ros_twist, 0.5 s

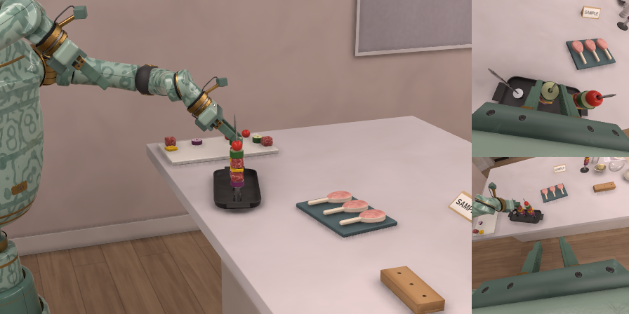R 525 -125 391, 48 52 -70, 74 -68 1, 34. L 641 312 154, 63 32 -71, 44 -90 0, 32. Base. Camera 1447 -1416 734, -40 86 -32, 91 42 -1

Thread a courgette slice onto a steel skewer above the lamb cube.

right_twist: {linear: {x: 0.000, y: 0.000, z: 0.000}, angular: {x: 0.00, y: 0.00, z: 0.00}}
right_gripper: {position: 0.034}
left_twist: {linear: {x: -0.002, y: -0.002, z: -0.004}, angular: {x: 0.00, y: 0.00, z: 0.00}}
left_gripper: {position: 0.043}
cmd_vel: {linear: {x: 0.000, y: 0.000}, angular: {z: 0.000}}
